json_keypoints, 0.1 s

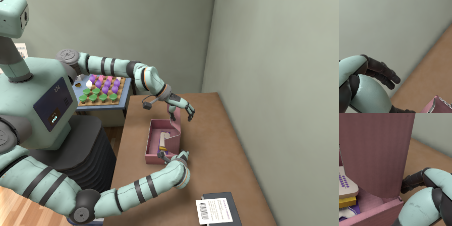R 557 -66 69, -42 46 -78, 77 64 -4, 81, tips 13 -11 103, 17 88 105, 3 90 105. L 582 -26 279, 14 -1 -99, -99 8 -14, 46, tips 13 -10 105, 17 -68 105, 3 -69 106. Base. Camera 553 -474 725, -3 73 -68, 100 3 -1
{"right": {"points": [607.6, -120.8, 162.8, 518.5, -98.1, 70.7, 595.9, -34.0, 66.6], "thumb": [13.0, -10.5, 103.1], "index": [17.4, 87.9, 104.6], "middle": [3.0, 89.9, 104.8]}, "left": {"points": [565.5, -24.5, 397.7, 549.2, -23.2, 274.4, 614.4, -28.2, 283.3], "thumb": [12.7, -10.0, 104.6], "index": [17.3, -68.5, 105.4], "middle": [3.4, -68.8, 105.5]}, "base": [0.0, 0.0, 0.000]}

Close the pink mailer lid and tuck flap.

{"right": {"points": [598.6, -120.9, 163.1, 509.8, -98.1, 70.8, 587.5, -34.4, 66.6], "thumb": [13.1, -11.0, 102.9], "index": [17.4, 88.7, 104.3], "middle": [3.1, 90.1, 104.8]}, "left": {"points": [543.6, -23.1, 383.8, 530.2, -21.9, 260.1, 595.0, -27.8, 270.6], "thumb": [12.7, -10.0, 103.8], "index": [17.3, -68.7, 105.4], "middle": [3.4, -69.2, 105.6]}}
